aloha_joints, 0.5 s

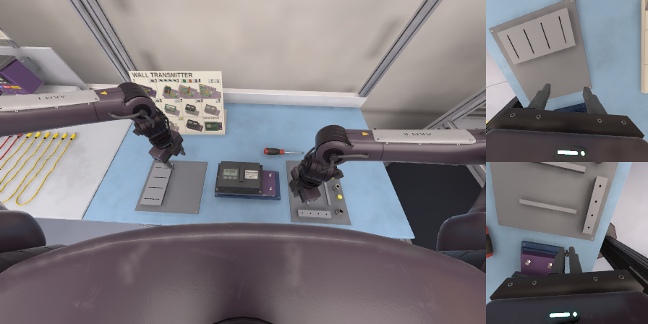R joints 90 55 -115 129 -70 -16 59, 321 -200 106, 0 -1 -100, -98 -21 0, 8. L joints 102 53 -122 107 -67 1 27, 447 264 135, 0 0 -100, 91 -41 0, 64. Torso joints 865. Base. Head 0 60. Camera 122 0 692, 49 0 -87, 0 -100 0
[1.786, 0.931, -2.124, 1.860, -1.167, 0.017, 0.474, 0.58, 1.563, 0.960, -2.011, 2.249, -1.221, -0.284, 1.030, 0.07, 0.865, 0.000, 0.000, 0.000, 0.001, 1.051]

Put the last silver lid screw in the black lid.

[1.788, 0.935, -2.123, 1.864, -1.169, 0.016, 0.475, 0.58, 1.731, 0.618, -1.955, 1.989, -1.257, -0.004, 1.142, 0.00, 0.864, 0.000, 0.000, 0.000, 0.002, 1.051]
